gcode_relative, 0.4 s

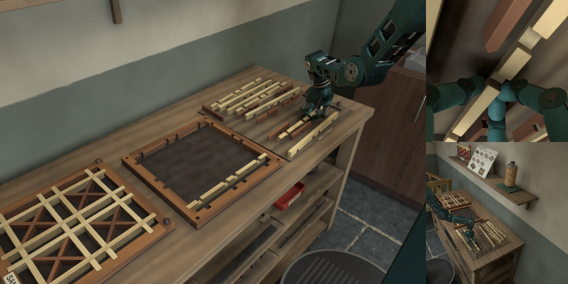R 433 -254 33, 32 -17 -93, 95 3 32, 8, tips 0 -22 152, 7 4 149, -6 4 149. Base. Camera -88 831 745, 56 -57 -60, -72 -70 0

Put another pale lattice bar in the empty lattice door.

G91 G1 X0.1 Y0.0 Z6.1 A0.0 B0.0 C0.0 S6.6
M100 (thumb) 0.0 7.8 -4.2
M100 (index) -5.7 -3.1 -4.6
M100 (middle) 6.1 -3.3 -4.9
